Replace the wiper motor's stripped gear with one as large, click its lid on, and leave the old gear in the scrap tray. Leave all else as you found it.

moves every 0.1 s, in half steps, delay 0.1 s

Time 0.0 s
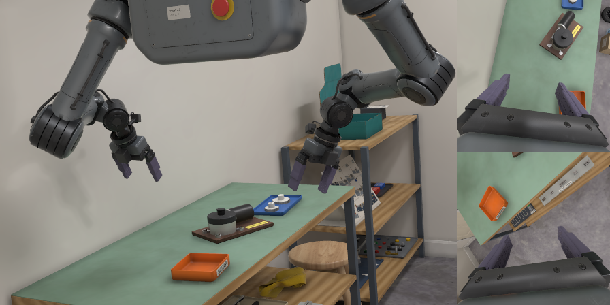C510 R542608670460591509578529556094e603536599 L431596702518588545588506452094e405545597

hold
B501499502
B502497507
B505495514
B507492522
B510489529
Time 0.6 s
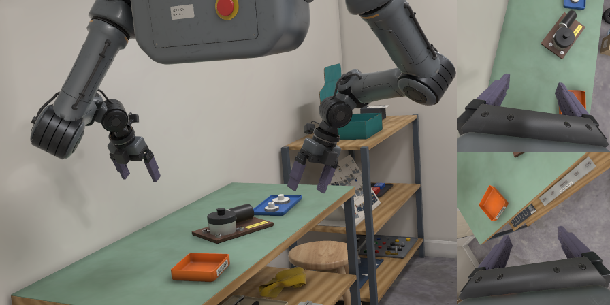C510 R541608672460591507575529559094e605536604 L429596700516588545590506456094e407545594

B512486536
B515484542
B517482548
B519480554
B521479559
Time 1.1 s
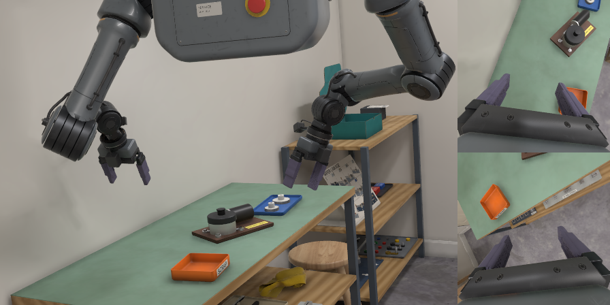C510 R537608681459591500564529571094e611536625 L422596690509588547596506472094e418545582

B523477564
B524475569
B525473573
B527472576
B528472578
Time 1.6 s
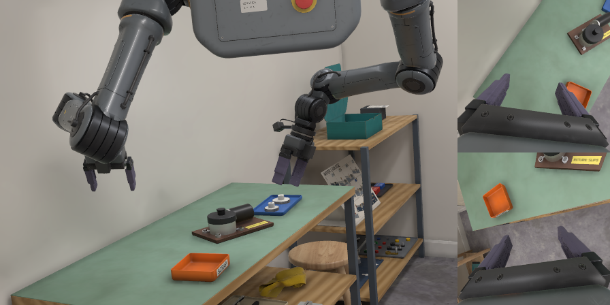C510 R527608694460591489543529585094e613536659 L414596671496588548600506498094e439545567

B529472580
B530471582
B530470583
B530470583
B530470583
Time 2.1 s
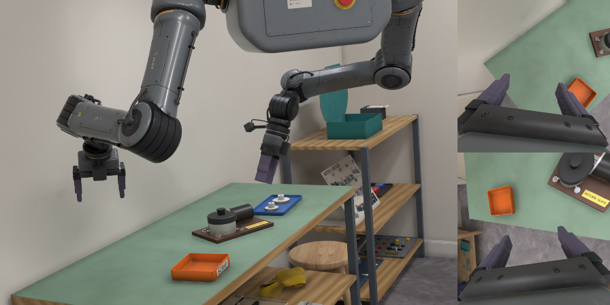C510 R511608705466591478515529595094e604536699 L411596649481588544596506529094e467545557

B529471582
B528471580
B527472577
B527473575
B526474571
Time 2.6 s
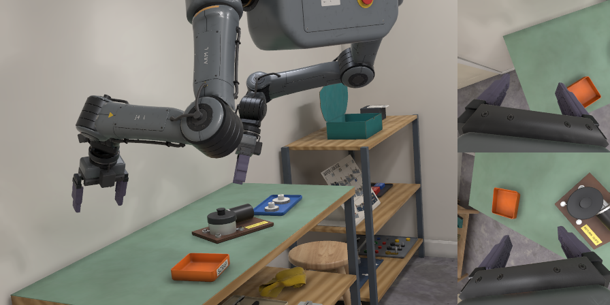C510 R494608711474591468486529595094e584536733 L415596627469588537582506556094e495545556

B524476567
B522478562
B520479558
B518481552
B516483546
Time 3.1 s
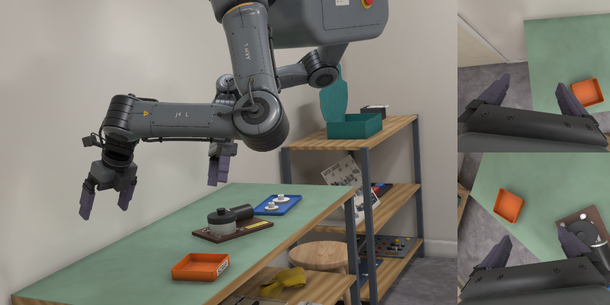C510 R479608712482591463464529589094e562536754 L422596612461588528567506574094e517545562

B513485539
B511487533
B509490527
B507493520
B504495512
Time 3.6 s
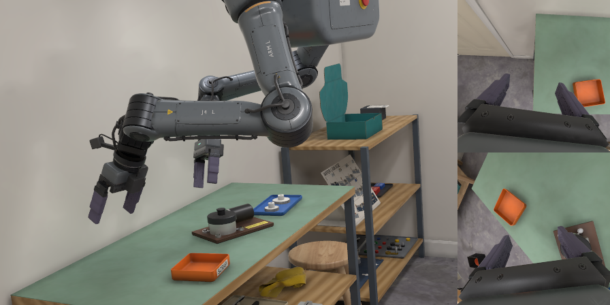C510 R472608711487591461454529584094e550536762 L427596605458588524558506581094e527545566

hold
hold
hold
hold
hold
